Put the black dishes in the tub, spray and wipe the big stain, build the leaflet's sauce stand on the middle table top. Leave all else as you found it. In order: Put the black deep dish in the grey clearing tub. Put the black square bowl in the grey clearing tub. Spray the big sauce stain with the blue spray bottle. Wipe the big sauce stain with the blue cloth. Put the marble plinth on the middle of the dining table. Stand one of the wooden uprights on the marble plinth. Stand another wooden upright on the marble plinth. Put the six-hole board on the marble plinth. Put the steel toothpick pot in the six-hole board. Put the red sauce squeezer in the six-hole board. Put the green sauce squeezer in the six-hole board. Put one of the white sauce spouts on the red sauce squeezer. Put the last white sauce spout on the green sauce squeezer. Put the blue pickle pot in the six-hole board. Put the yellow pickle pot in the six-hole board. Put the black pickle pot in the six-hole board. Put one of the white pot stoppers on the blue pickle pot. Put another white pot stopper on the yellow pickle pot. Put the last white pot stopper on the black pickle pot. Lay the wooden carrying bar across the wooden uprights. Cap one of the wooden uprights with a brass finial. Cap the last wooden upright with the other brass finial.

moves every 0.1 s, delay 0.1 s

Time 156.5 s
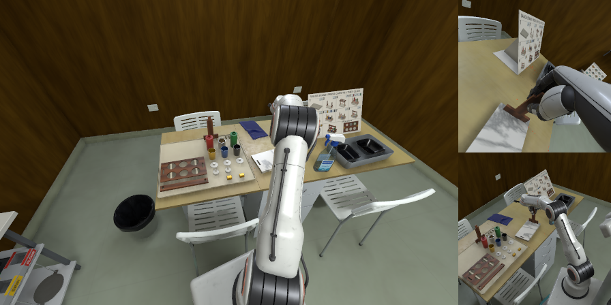C544 R601663454512599503591488539002t522555677i534579678m510578678r486560580l469560573e544565340 E476543

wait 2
Rt502524491i497489496m498488494r500501500
R500500498t501508498i499496499m499496499
Rt500499500i500501500m500501500r500499500
Rt500499500m501501500r500499500
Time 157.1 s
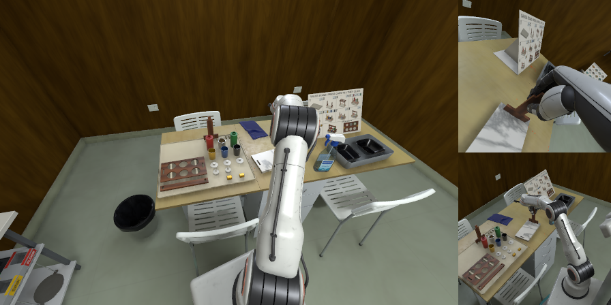C544 R601663454512599503591488539004t522554677i534579678m509578679r486561580l469560573e544565340 E476543

Rt500499500i500502500m501502500
Rt500498500i500502500m500502500
Rt500495499i500506499m500506499r500500502l500499502
R499496499t500489499i500511500m499511499r500497504l500500504
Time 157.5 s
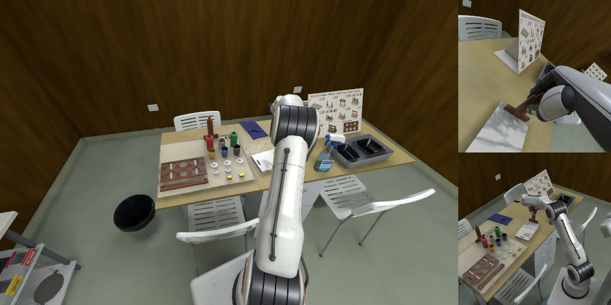C544 R601663454512599503591488539009t522552677i534582678m510581679r486559580l469560573e545565340 E476543

R499484499t500486499i500514500m500514499r500498508l500498505
R499470499t500489500i500509500r500499506l501497508
R499460499i500504500m500505500r500500504l502496505
R495458500500498500500r500500503l501499503
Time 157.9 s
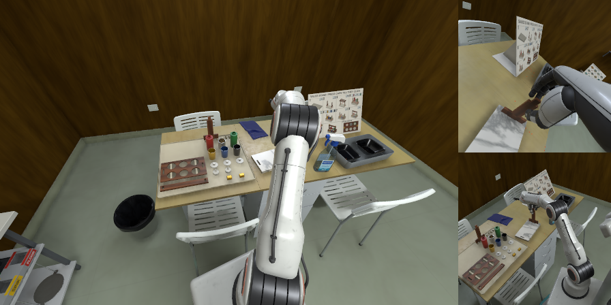C544 R601655454512599503591488539036t522538676i534595678m510595677r486557588l469557580e544563339 E476543

R480465505500494500500r500500503l500500503
R464477508501490500500r500500503l500500503
R453487512501487499500r500500503
R450492512501486500500r500500503
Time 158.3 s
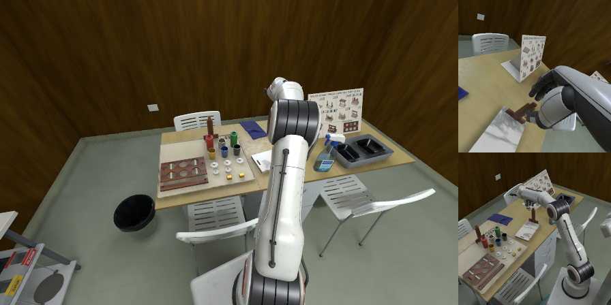C544 R590642457512599505586487549038t522537676i534596678m509596678r486557591l469556584e541558334 E476543

R450497512501485500500
R450498513501485500500
R449498513501485501500
R449498513501485501500
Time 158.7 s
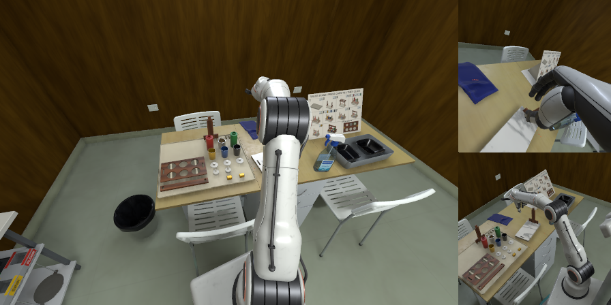C544 R567641463511599508573486567038t522537676i534596678m509596678r486557594l469556584e534555332 E476543

R450499513501484501500
R450499514502484501500
R451499513502484501500
R449500513501484501500
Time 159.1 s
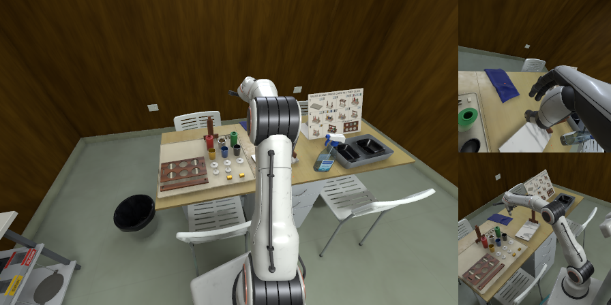C544 R545640470509599512555485582038t522537676i534596678m509596678r486557594l469556584e529555332 E476543

R449501514501484501500
R450501514502484501500
R450501513502483501500
R451500513501483501500
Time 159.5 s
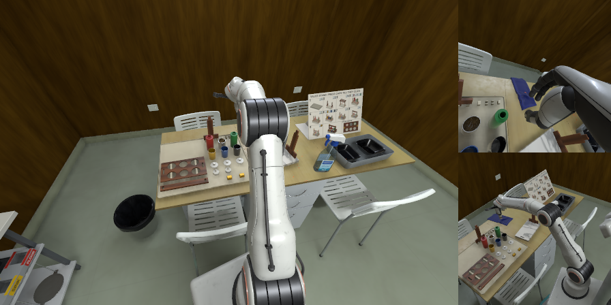C544 R522641476506599515533484593038t522537676i534596678m509596678r486557594l469556584e524557334 E476543

R451501513501483502500
R450501514501483502500
R451501513501483501500
R451500513501482501500
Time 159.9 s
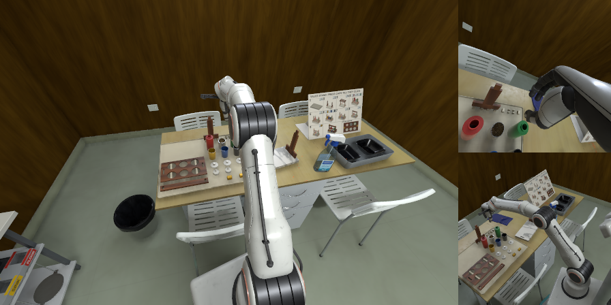C544 R500642482502599516508484598038t522537676i534596678m509596678r486557594l469556584e520562338 E476543

R452500512501482502500
R456500511501484502500
R466500508502488502500
R477500506501491502500
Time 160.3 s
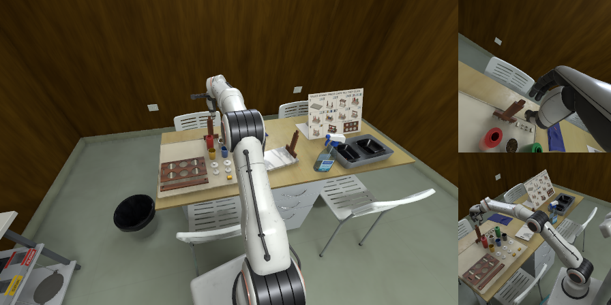C544 R479642487498599516483484597038t522537676i534596678m509596678r486557594l469556584e515570344 E476543

R490499503
hold
R501499499501500501500
hold
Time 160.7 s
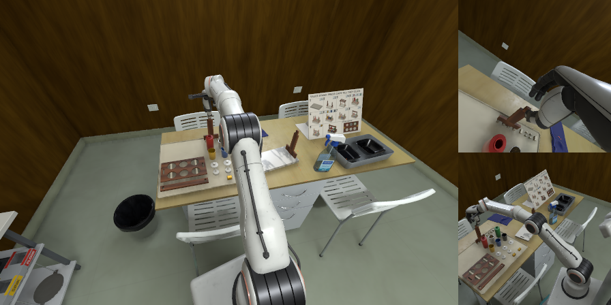C544 R475642488496599517477483596038t522537676i534596678m509596678r486557594l469556584e514574347 E476543

hold
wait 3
R501499499
R502499499
hold
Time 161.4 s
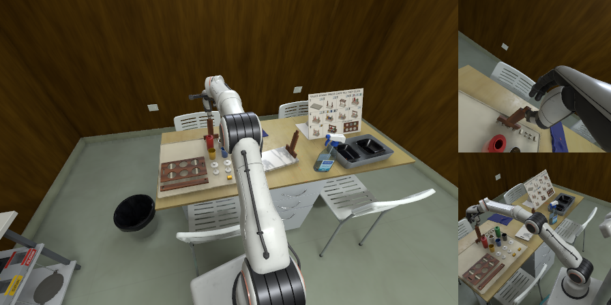C544 R475642488496598517477482596038t522537676i534596678m509596678r486557594l469556584e514574346 E476543

R501499499
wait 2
R501512499t500504500i500495500m500496500
R501526498
R501534498t500504500i500495500m500496500
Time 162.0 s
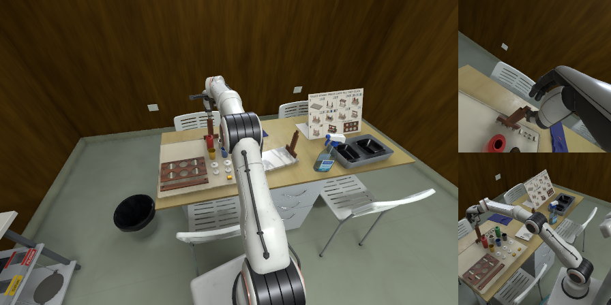C544 R475644489496598517477482596036t522538676i534595678m509595678r486557594l469556584e514574347 E476543

R501530499t500503500i500495500m500496500
R501527498t500503500i500495500m500496500
R501522498t499503500i500495500m500496500
R500512498t499504500i500495500m500496500
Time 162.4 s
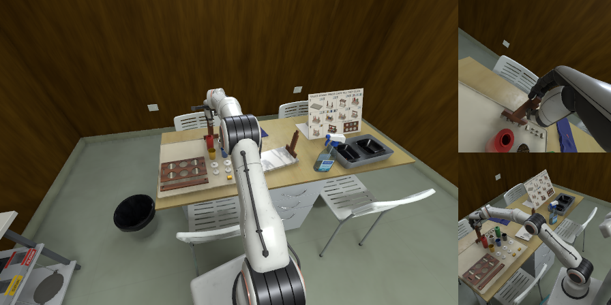C544 R476658488496598517477483596025t522542676i534588678m509589678r486557594l469556584e514577348 E476543

Rt500504500i500495500m500496500
Rt500504500i500495500m500495500
Rt500504500i500495500m500495500
Rt500504500i500495500m500495500
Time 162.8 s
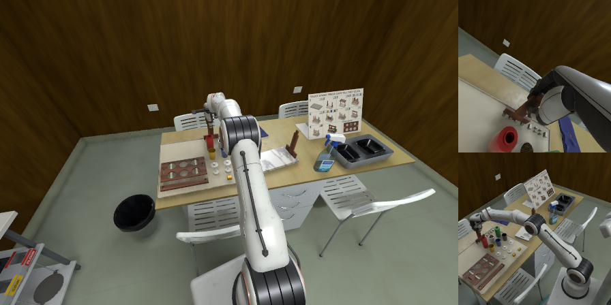C544 R476661488496598517477482596015t521547676i534581678m509584678r486557594l469556584e514577349 E476543

Rt500504500i500494500m500495500
Rt500504500i500495500m500495500
Rt500499500i499499499m500495500
Rt500501500i499497499m499500500
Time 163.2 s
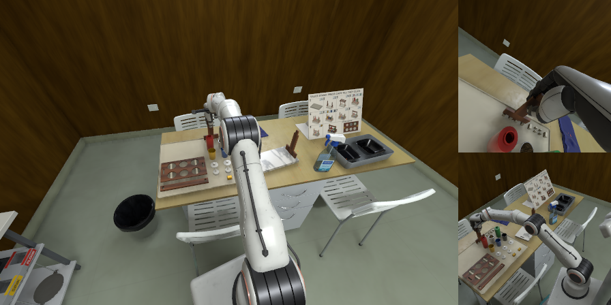C544 R476661488496598517477482596006t521550677i535576679m509578678r486557594l469556584e513577349 E476543

R501497500t501513496i498493497m499496497r500500498l501500498
R501487500t502525491i497488496m499492495r500500496l501501496
R502474499t503532487i496485494m499487493
R507463496499504501500i496484494r500500496l501501496
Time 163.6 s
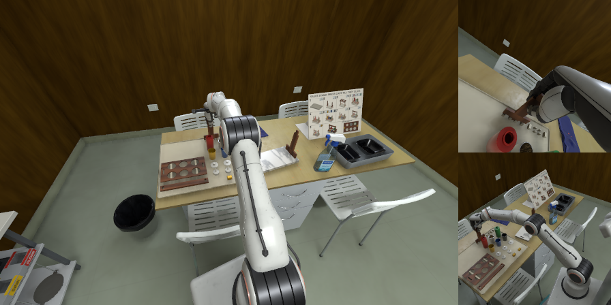C544 R476660488496598517478483596003t521551676i534575678m509577677r486557592l470556583e514577348 E476543

R514460494498508502500t504530489r499500496l501501497
R522462492498512503500r499500496l500501497
R529465489497515503500r500501496l500500497
R532468486496516503500r500501496l500501497
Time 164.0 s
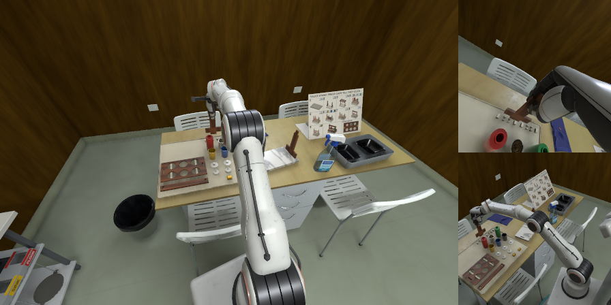C544 R481644486494599516489484598002t521552676i533575678m509577677r486557587l470557578e516570344 E476543

R533472485496516504500
R535476482496517504500r500501496l500501497
R538481479496517503500
R540488476496517503500r499502497l500501497
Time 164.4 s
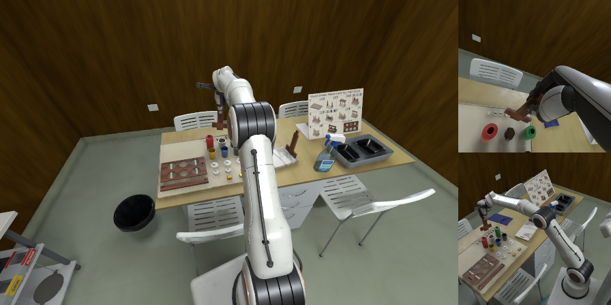C544 R495632480491599513515489598002t521552676i533575678m509577677r486558582l469559575e520560337 E476543

R540496474495516503500
R541504472495516503500
R540509471496516503500r500502499
R540514469496516503500
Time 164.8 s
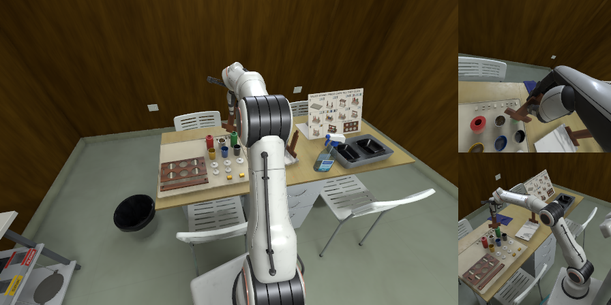C544 R513629469487599510539496592002t521552676i533575678m509577677r486560580l469560572e524552328 E476543

R538517469495516503500
R538519470495517503500
R537519472496517503500
R535518473496516503500
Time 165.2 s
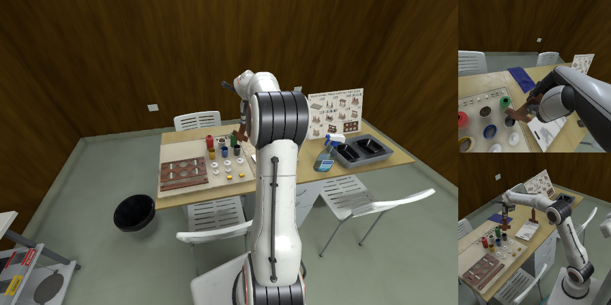C544 R530636456484598509561503579002t521552676i533575678m509577677r486561579l469560572e528547321 E476543

R534516474495517504500
R531514476495517504500
R530512477496516503500
R530510478496516503500
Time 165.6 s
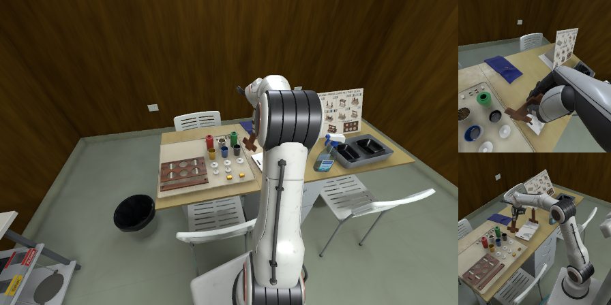C544 R544644446479597508578512561002t521552676i533575678m509577677r486561579l469560572e532545318 E476543

R529510479495516503500
R525512482496515503500
R521515485497513503500
R513517490497508502500
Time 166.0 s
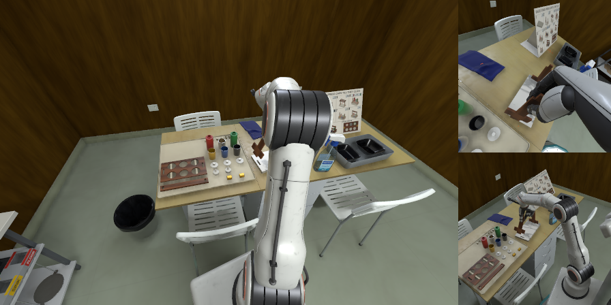C544 R556648437476597509590519540002t521552676i533575678m509577677r486561579l469560572e534545317 E476543

R504517495
R500511499
R499503499500500499500
Rt503530488m499488494
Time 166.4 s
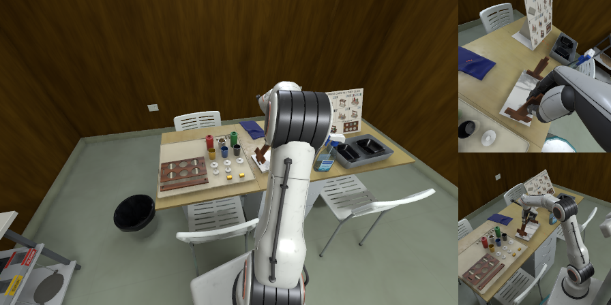C544 R560655435474596508592522533002t521552676i533575678m509577677r486561579l469560572e536546320 E476543

hold
R500499499
hold
hold
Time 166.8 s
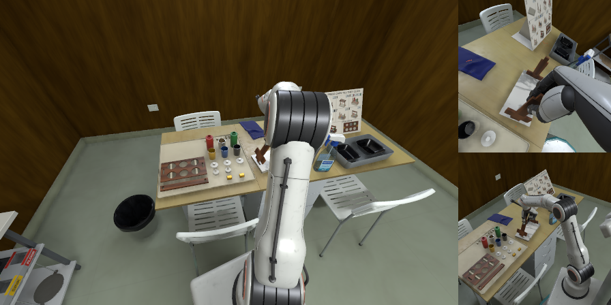C544 R560655435475596508592521533002t521552676i533575678m508577677r486561579l469560572e536546320 E476543

hold
R499499499
hold
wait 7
R500504499500500499500
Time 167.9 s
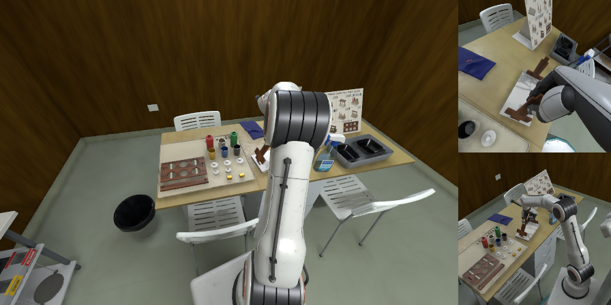C544 R560655435475596508592521533002t521552676i533575678m508577677r486561579l469560572e535546320 E476543

R501509500499500498500
R502509500499500498500
R503504499
R503502498
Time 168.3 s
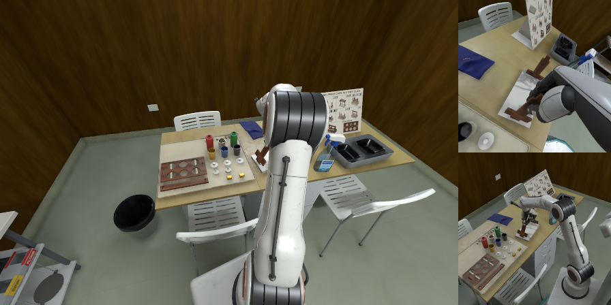C544 R560659435477597507593519532002t521552676i533575678m508577677r486561579l469560572e535548321 E476543

R503502498
R502502498501500499500
R500501496501501497500
R492499494502501493500
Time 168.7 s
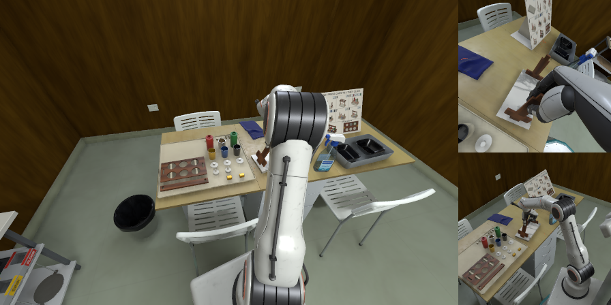C544 R561660435478597508593518532002t521552676i533575678m508577677r486561579l469560572e536548322 E476543

R485498494502501488500
R479499497501501484500
R476501501499501483500
R477503503498501485500
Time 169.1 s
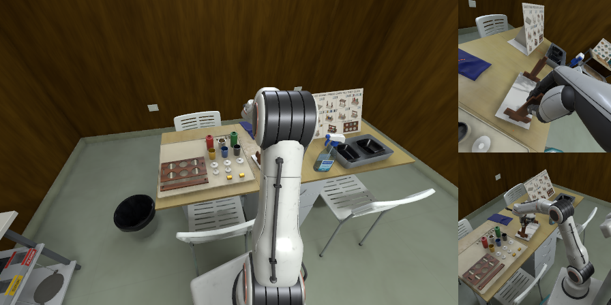C544 R556660434497599510595500531002t521552676i533575678m508577677r486561579l469560572e530547321 E476543

R482504503498501488500t504531488i496483493m500486493
R490505502
R497505500499500498500
R501502499
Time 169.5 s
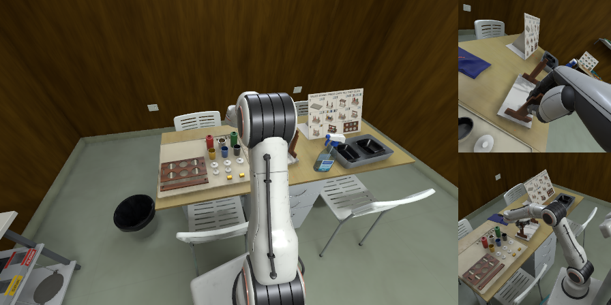C544 R550662435511599508595487530002t521552676i534574678m510577677r486561579l469560572e524551326 E476543

hold
hold
hold
hold
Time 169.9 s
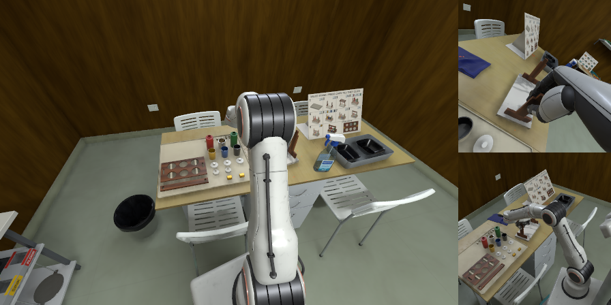C544 R550663435511599508594487530002t521552676i534574678m510577677r486561579l469560572e524551327 E476543

hold
hold
hold
hold
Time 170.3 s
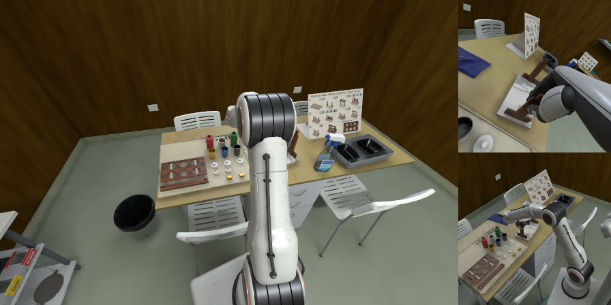C544 R550662435511599508594487530002t521552676i534574678m510577677r486561579l469560572e524551327 E476543

hold
hold
hold
hold
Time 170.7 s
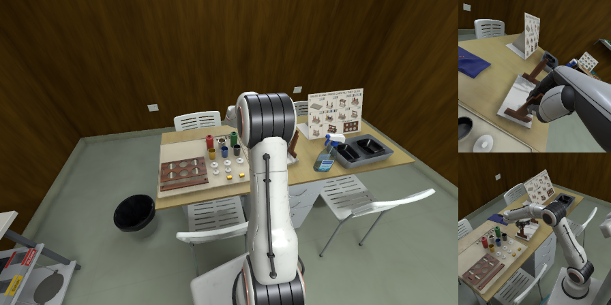C544 R550662435511599508594487530002t521552676i534574678m510577677r486561579l469560572e524551327 E476543

hold
Rt502518495i498491497m499492497
Rt500502500i500499500m500499500
Rt500499500i500501500m500501500
R500500499t500499499i500501499m500501499
Rt500499499i499502499m500502499
Rt500498500i500503500m500503500
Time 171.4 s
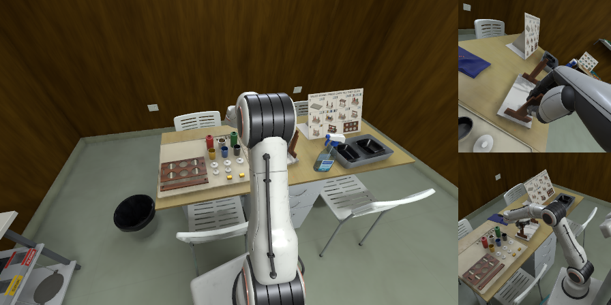C544 R550663435511599508594487530007t520550677i534576678m510578677r486561579l469560572e524551326 E476543

Rt501493500i501512500m500508500r500499502l500499502
R501496499t501488500i500516500m499513501r500497509l501497507
R501485499t501485500i500518500m499516501r500499507l501498505
R500472499t500483500i499517500m499518501r500499504l501498508
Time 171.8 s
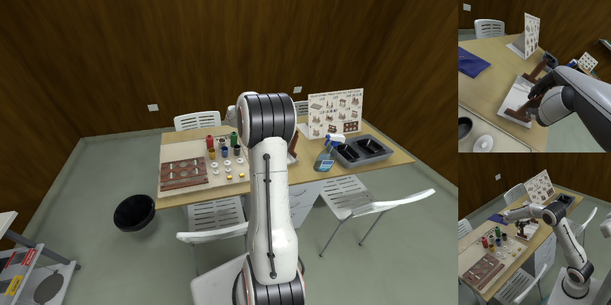C544 R550662435511599508594487530027t521541676i534590678m510589678r486559585l469557576e524551326 E476543

R500463499t500483500i500517500m500518500r500497505l501499506
R497461499500498501500t500482500i500517500m500518500r500497505l501499506
R485468499499493501500t500482500i500518500m500517500
R472479498499489500500t500482500i500517500m500517500r500500503
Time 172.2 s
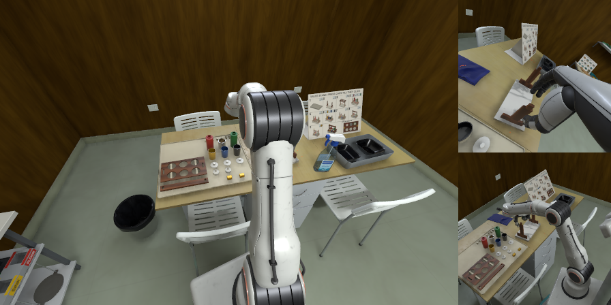C544 R549646435510599508594488533071t521519677i534612678m509612678r486556591l470556584e525547320 E476543

R462492498498485500500t500483500i500517500m500516500r500501502
R458502498498483500500t500490500r500501502
R457508499499483501500t500496500
R455510499499483501500
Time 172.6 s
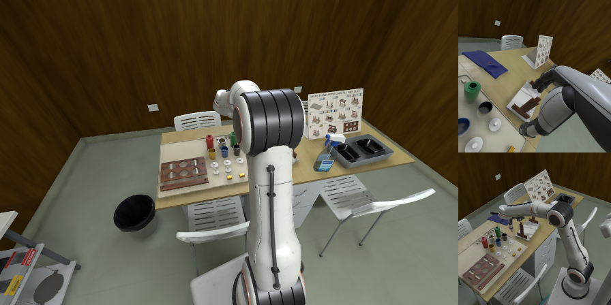C544 R532644434509599508584488553108t521501677i534631678m509630678r486557593l470556584e522544315 E476543

R455511498498483501500
R455514498498482502500
R454516498498482502500
R454516498499483502500
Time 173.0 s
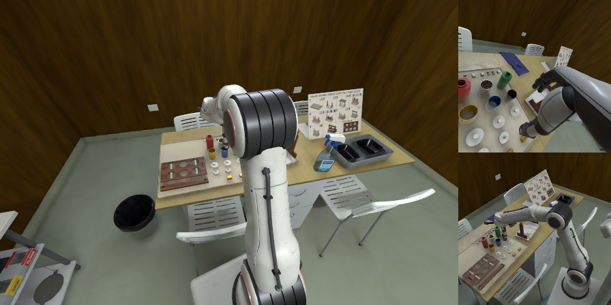C544 R512650434506600507566491574109t521501677i534631678m509631678r486557594l470556584e518544313 E476543

R454518498499483502500
R454519498498482502500
R454520498498482502500
R454520498499483502500
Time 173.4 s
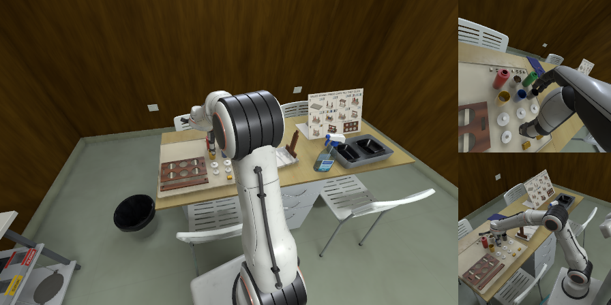C544 R491658433504600505545494589109t521501677i534631678m509631678r486557594l470556584e514545314 E476543

R455521497499483502500
R456521497498483502500
R455522497498482502500
R455522497499482502500
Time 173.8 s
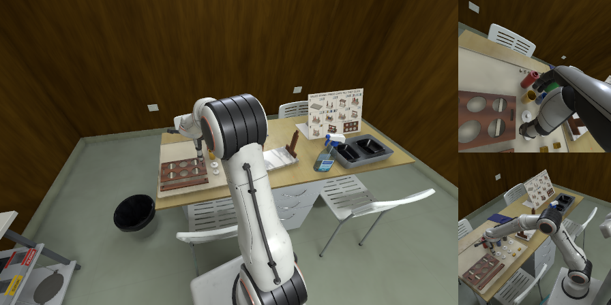C544 R471667432502600503520497598109t521501677i534631678m509631678r486557594l470556584e509549318 E476543

R455521497499482502500
R457520497499483502500
R459519497499484502500
R462518496499485502500
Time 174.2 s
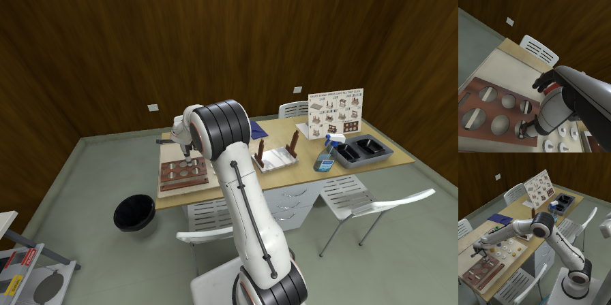C544 R451677430501600501493499600109t521501677i534631678m509631678r486557594l470556584e502554323 E476543

R471514497499488502500
R481509498499492501500
R492504499500496501500
R498501500
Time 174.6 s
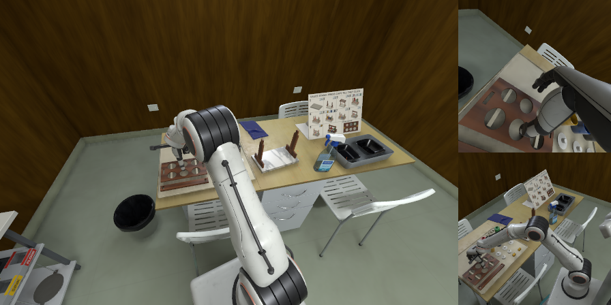C544 R439682429501600499478501597109t521501677i534631678m509631678r486557594l470556584e498559327 E476543

hold
hold
R501499499500500501500
hold
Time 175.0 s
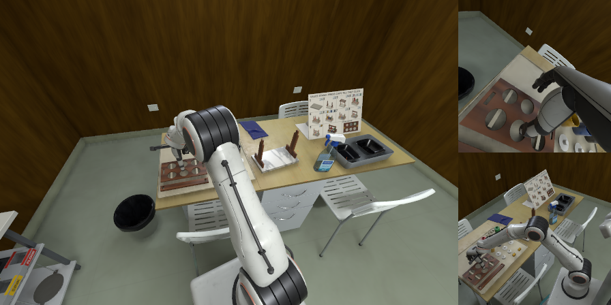C544 R439683429500600499477501597109t521501677i534631678m509631678r486557594l470556584e497559327 E476543

hold
R501499500
hold
R502499500
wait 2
